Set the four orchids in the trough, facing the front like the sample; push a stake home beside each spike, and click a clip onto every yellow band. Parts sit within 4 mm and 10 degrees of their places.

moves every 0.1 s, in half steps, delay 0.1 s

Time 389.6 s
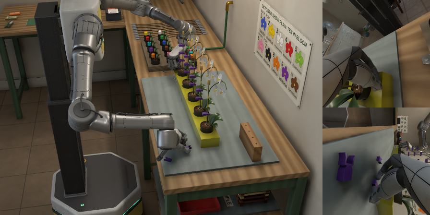C533 R520784616567571523468500595008t517535622i518571624m507547580r489543571e416716581 L513773779514598485578499563000t519454620i520445621m507451567r489453560e461702849

Rt501504500 Lt503473487
Rt501504500i501494500 Lt503473487
Rt501504500 Lt503473487
Rt501504500 Lt503473487
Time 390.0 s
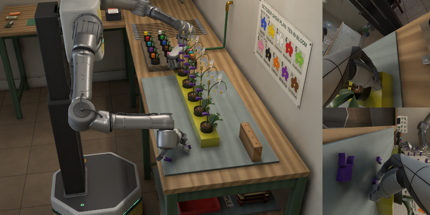C533 R520784616567571523468500595003t518539622i518571624m507547580r489543571e416716581 L513773779514598485578499563000t519454620i520445621m507451567r489453560e461702849

Rt501504500i501493499 Lt503473487
Rt501504500 Lt503473487
Rt500503499i501494498 Lt503473487
Rt501513494i503484492m500500498r500500498 Lt503473487
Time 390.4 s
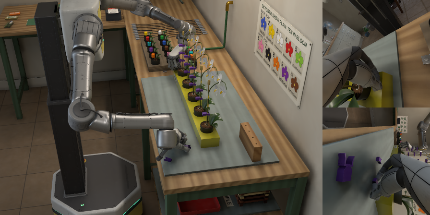C533 R520784616567571523468500595000t518543622i518570625m507547580r489543571e416716581 L513773779514598485578499563000t519454620i520445621m507451567r489453560e461702849

Rt502523488i505474485m500500496r500500497 Lt503473487
Rt503527485i506472483r500500497 Lt503473487
R498496501t503526486i505474485m500500497r500500497 Lt503473487
R498482501t503526486m500500497r500500497 Lt503473487
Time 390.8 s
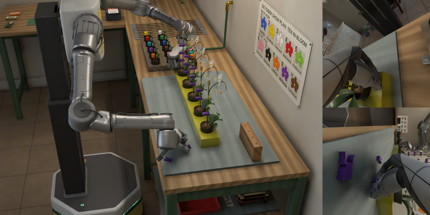C533 R520784616567571523468500595000t519544621i519567623m507547577r489543569e417716581 L513773779514598485578499563000t519454620i520445621m507451567r489453560e461702849

R501458504t503525487i504477487m500500497r500500497 Lt503473487
R506434513498502499500t502520490i503482491m500500497r500500497e496458478 Lt503473487
R511416526496508499500t502515494i502487495m500500497r500501497 Lt503473487
R521402540494512500500t501512495i501489496m500500497r500501497 Lt503473487
